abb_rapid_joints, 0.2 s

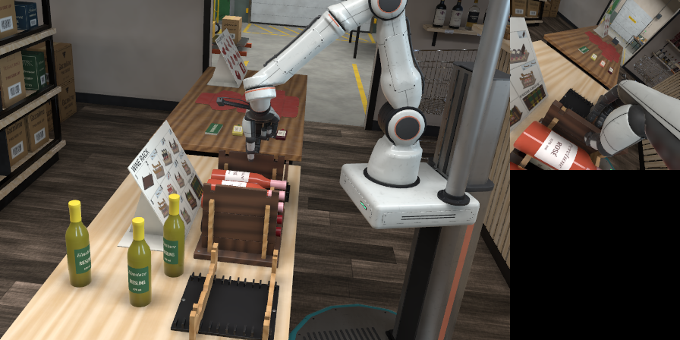R joints 9 11 124 -65 70 107, 458 -206 231, -1 -2 -100, -28 -96 2, 21, tips 21 45 177, 33 87 178, 8 87 178, -15 59 83, -31 57 75. Torso joints 584. Base. Camera 796 1380 897, -20 -89 -41, -98 19 6
MoveAbsJ [9.2,10.9,124.4,-64.5,70.1,106.7], vmax, fine, tool0;
g_MoveTo 21.0;
Set_thumb [20.8,44.5,176.8];
Set_index [33.0,86.9,178.2];
Set_middle [7.6,86.8,178.3];
Set_ring [-14.5,58.9,83.0];
Set_little [-31.1,57.4,75.0];
Set_torso [584.2];
Set_base [0.0,0.0,0.0];

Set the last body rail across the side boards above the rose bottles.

g_MoveTo 22.8;
Set_thumb [20.9,44.1,176.8];
Set_index [33.1,88.4,178.2];
Set_middle [8.4,87.8,178.4];
Set_ring [-14.7,58.2,90.1];
Set_little [-31.1,56.4,80.0];
